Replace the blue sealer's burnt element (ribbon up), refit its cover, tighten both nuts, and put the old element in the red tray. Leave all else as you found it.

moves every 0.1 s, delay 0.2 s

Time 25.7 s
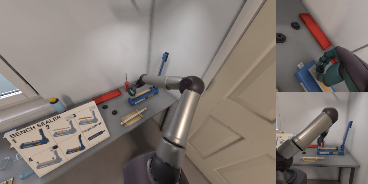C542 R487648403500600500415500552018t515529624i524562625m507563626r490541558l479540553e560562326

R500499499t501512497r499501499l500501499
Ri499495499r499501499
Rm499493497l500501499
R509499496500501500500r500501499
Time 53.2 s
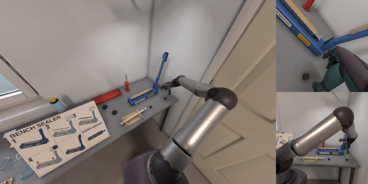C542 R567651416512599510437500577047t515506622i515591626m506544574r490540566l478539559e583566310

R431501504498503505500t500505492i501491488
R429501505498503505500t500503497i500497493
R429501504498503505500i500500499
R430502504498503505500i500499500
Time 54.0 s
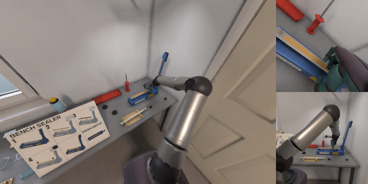C542 R522652419501600504442497582027t516518606i516576608m506544574r490540566l478539559e564560321

R480499501
R490499500500500501500
hold
hold
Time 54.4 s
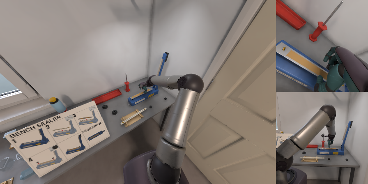C542 R511653420498600504444496583027t516518606i516576608m506544574r490540566l478539559e557559324

hold
R500507499
R501514499
R501517499
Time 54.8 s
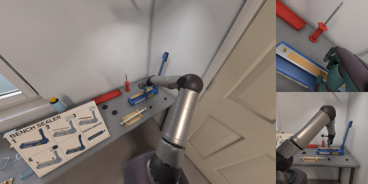C542 R511653420498600503444496583027t516518606i516576608m506544574r490540566l478539559e557559324

R501516499
R500513499
R500511499
hold
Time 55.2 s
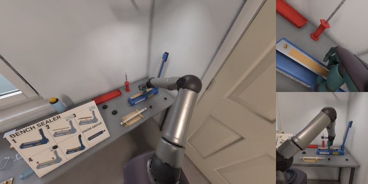C542 R511658420498600503444496583027t516518606i516576608m506544574r490540566l478539559e557561326

R500504499
hold
hold
R500499499
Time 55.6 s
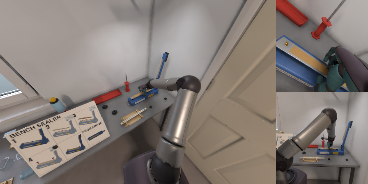C542 R511661420498600503444496583027t516518606i516576608m506544574r490540566l478539559e557563327

hold
Rt501505500i501495500
hold
Ri501495500
Rt500502500i500495500
Ri500495500
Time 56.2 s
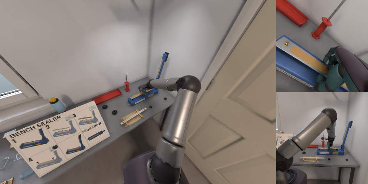C542 R511661420498600503444496583022t517521606i517572608m506544574r490540566l478539559e557563327

Rt500498500i501495500
Rt500499500i500499500
Rt500502499i500497498m500500499r500501499
Rt500506498i500495497m500500497r500500497l501500497
Rm500500497r500500497
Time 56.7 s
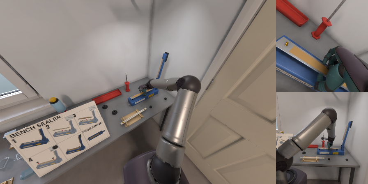C542 R511661420498600503444496583019t517522606i517567608m506544574r490540566l478539559e557563327

Rt500506499i501493498m500500497r500500497
Rt500502500i500496499m500500497r500500497l501501498
R500498499m500500497r500500497l500501498
R500496499m500500497r500501498
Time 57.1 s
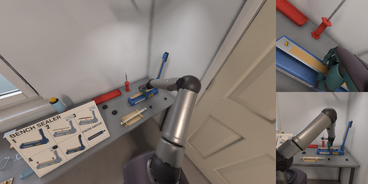C542 R511661420498600503444496583015t517525606i517567607m506544571r490540563l479539556e557563327

R500493499i501495498l500501499
R500490499
R500490499
hold
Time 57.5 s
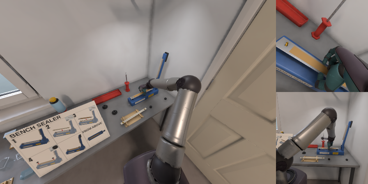C542 R511660420498600503444496583015t517525606i517567608m506544567r490541560l479540554e557562327

hold
Rt500503499i501494498m500501499r500501499
hold
Rt500504498i501493498m500501498r500501498l500500498
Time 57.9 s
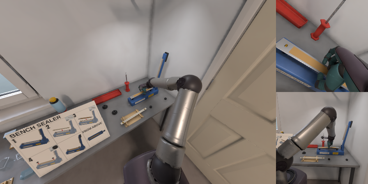C542 R511658420498600503444496583015t517525607i517567608m506544567r490541560l479541554e557561326

R500498499
R500495499i501493497m500500497r499501498l500501498
R500492499
R500490499
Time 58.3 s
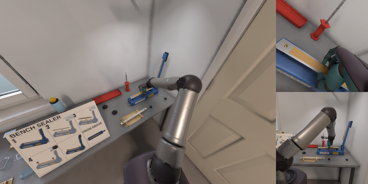C542 R511658420498600503444496583016t517525607i517567608m506545565r490542558l478541553e557561326

R500489499
R500489499t500505497r500501499l500500499
R500488499
R500488499
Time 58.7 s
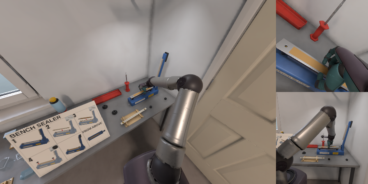C542 R511655420498600504444496583016t517525607i517566608m506545563r490543557l478542552e557560325

R500489499
R500492499
hold
hold
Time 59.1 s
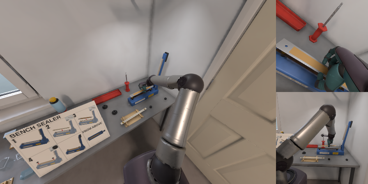C542 R511651420498600503444496583015t517525607i517567608m506545563r490543556l478542551e556558324

hold
R511492495e510499494
R524485491499500500500
R541477485498500501500
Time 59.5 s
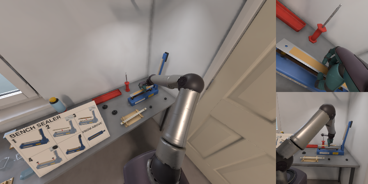C542 R511651420498600503444496583015t517525607i517567608m506545563r490543556l478542551e556558323

R551475481
R558484478497499501500
R560498477497499501500
R557517479497499501500
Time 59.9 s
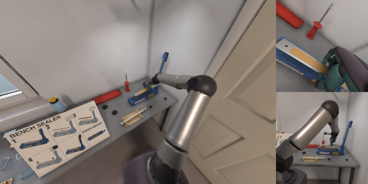C542 R524644415497600502444497583015t517525607i517567608m506545563r490543556l478542551e564556317

R552532480497499502500
R547543482497499502500
R543548483497499501500
R535550486
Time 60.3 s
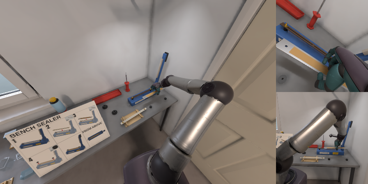C542 R542649409495600499443499582015t517525607i517567608m506545563r490543556l478542551e575558311

R526548489498500500500
R515542493
R507534497
R502524498
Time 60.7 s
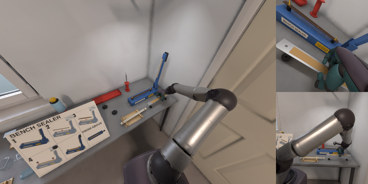C542 R554666404494600496443500582015t517525607i517567608m506545563r490543556l478542551e585568311

R499516499
R499508499
hold
hold
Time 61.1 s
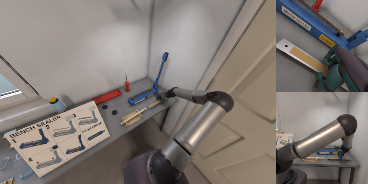C542 R555674404495600495443501582015t517525607i517567608m506545563r490543556l478542551e587573313

hold
R500499499t499503498i501495498
Rt500501499i501498499
Rt500499500i500501500
Rt500496500i500503500
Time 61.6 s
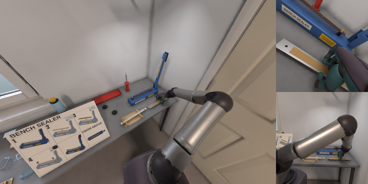C542 R555675404495600495443501582015t517525607i517567608m506545563r490543556l478542551e588574313

Rt499494500i499505500
Rt498491500i498511499m500499505r500498504l501498504
Rt499494500i499508499m500498507r500499504l500499503
Rm500498507r500499504l501498506
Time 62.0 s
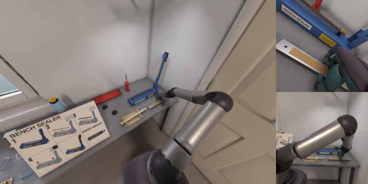C542 R555675404495600495443501582022t517521607i517571608m506545563r490543556l478542551e588574313

Ri500501500m500500506r500500504l500500503
Rm500501504r500500502l500500503
R499497499m500501503r500500502l500500502
R498486500r500500502
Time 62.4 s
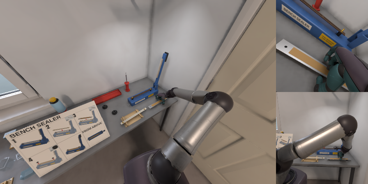C542 R555675404495600495443501582030t516516607i516578607m506543573r490542562l478540557e588574313

R495473501501500500500
R481465506502500500500r500499501l501500501
R466464511503500500500r500499501
R450467517503501499500
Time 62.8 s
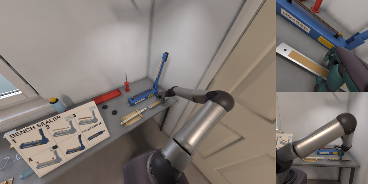C542 R554670404495600496443500582030t516516607i516578607m506543574r490542564l478539558e587572312

R443470520504501499500r500499501l500500501
R439474522504501499500
R438478522504501500500
R438483522504501500500
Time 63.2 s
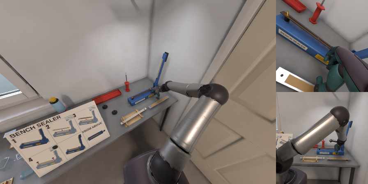C542 R536659411495600500444497583030t516516607i516578607m506543574r490540566l478539560e575563316

R441488520504501500500
R451492516504501499500
R463495512
R479497507
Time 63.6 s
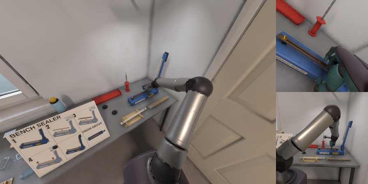C542 R519654418496600504444495583030t516516607i516578607m506543574r490540566l478539560e565560321

R490498503501500500500
hold
hold
hold
